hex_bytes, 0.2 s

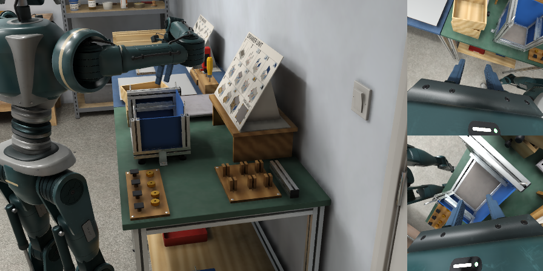R -162 549 1756, -26 97 -1, 46 13 88, 50. L -614 491 1893, 62 76 18, 27 0 -96, 46. Base. Camera 1641, -1 41 91, 100 2 0

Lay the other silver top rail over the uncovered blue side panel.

68A6726DF7897A6BD48CA800800800800800800959800800800
